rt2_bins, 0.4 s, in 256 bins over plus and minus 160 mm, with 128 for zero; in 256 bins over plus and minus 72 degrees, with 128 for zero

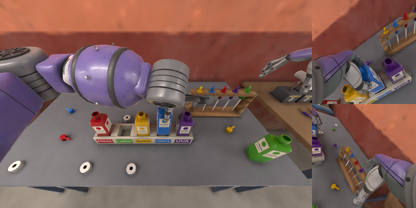R 490 -442 288, 0 0 -100, 87 50 0, 96, tips 15 -12 123, 21 106 124, 4 106 125, -13 107 122. L 435 -37 189, 0 0 -100, -100 0 0, 50, tips 15 -13 124, 21 -78 126, 4 -78 126, -12 -78 122. Base. Head 0 45. Camera 175 0 493, 71 0 -71, 0 -100 0

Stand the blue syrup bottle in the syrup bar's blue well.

0 128 128 128 128 128 128 0 128 128 128 128 128 128 128 128 128 128 128 128 129 128 117 128 128 128 164 129 128 128 128 128 128 128 128 128 128 128 128 128 128 128 128 128
